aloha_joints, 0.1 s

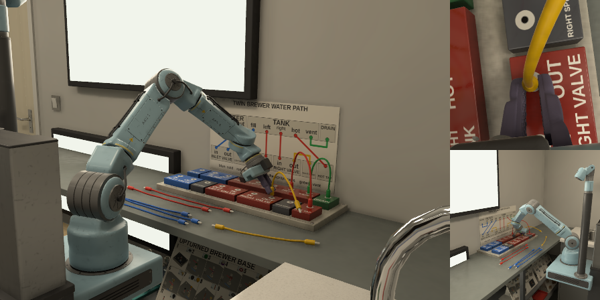R joints -16 48 -36 92 -32 48 83, 618 -179 75, 1 -62 -78, -100 -1 0, 12. Torso joints 539. Base. Camera -575 -856 474, 79 58 -19, 59 -81 2
[-0.286, 0.829, -0.626, 1.608, -0.555, 0.841, 1.440, 0.17, 0.539, 0.000, 0.000, 0.000]

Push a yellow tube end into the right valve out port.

[-0.286, 0.846, -0.625, 1.616, -0.547, 0.817, 1.459, 0.01, 0.538, 0.000, 0.000, 0.000]
